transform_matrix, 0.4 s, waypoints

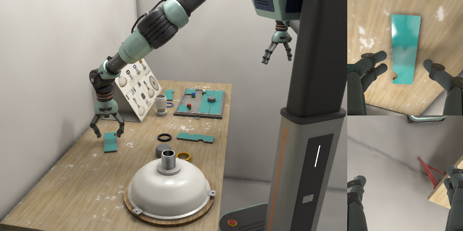R 432 -237 203, 0 0 -100, 0 100 0, 126, tips 0 -75 146, 12 74 147, -12 74 147. L 225 667 47, 0 0 -100, 14 99 0, 59, tips 0 39 145, 12 -37 146, -12 -37 146. Base. Camera -888 765 643, 86 -28 -43, -32 -95 -1
right matrix: -1.000 0.000 -0.002 0.432 0.000 1.000 -0.002 -0.237 0.002 -0.002 -1.000 0.203; gripper: 0.126; thumb: 0.000 -0.075 0.146; index: 0.012 0.074 0.147; middle: -0.012 0.074 0.147
left matrix: -0.990 0.141 0.004 0.225 0.141 0.990 -0.003 0.667 -0.004 -0.002 -1.000 0.047; gripper: 0.059; thumb: 0.000 0.039 0.145; index: 0.012 -0.037 0.146; middle: -0.012 -0.037 0.146
base: 0.000 0.000 0.000

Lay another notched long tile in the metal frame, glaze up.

right matrix: -1.000 0.000 -0.002 0.432 0.000 1.000 -0.002 -0.236 0.002 -0.002 -1.000 0.203
left matrix: -0.991 0.136 0.003 0.226 0.136 0.991 -0.002 0.665 -0.003 -0.002 -1.000 0.015; gripper: 0.060; index: 0.012 -0.038 0.146; middle: -0.012 -0.038 0.146
